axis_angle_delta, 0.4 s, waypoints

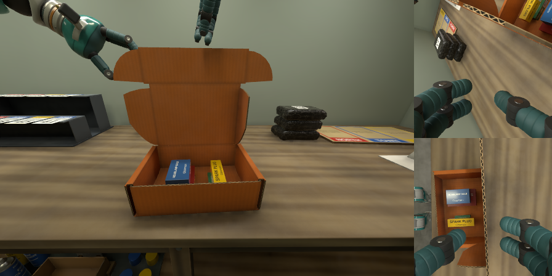R 541 -11 1148, -1 24 -97, 100 2 -1, 34, tips 0 -26 145, 12 25 147, -12 25 147. L 610 166 1083, 13 -81 -57, -36 50 -79, 22, tips 0 20 145, 12 -19 146, -12 -19 146. Base. Head -2 23. Camera 201 -3 1055, 92 -4 -38, -4 -100 0

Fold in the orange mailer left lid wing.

right position: 0.0 -0.2 -0.1; rotation: 0.74 -0.49 -0.46 0.2; gripper: 3.4; thumb: 0.0 0.0 0.0; index: 0.0 0.0 0.0; middle: 0.0 0.0 0.0
left position: 0.0 0.0 -6.0; rotation: -0.39 -0.60 -0.70 16.8; gripper: 2.1; thumb: 0.0 0.0 0.0; index: 0.0 0.1 0.0; middle: 0.0 0.0 0.0
base: 0.0 0.0 0.0
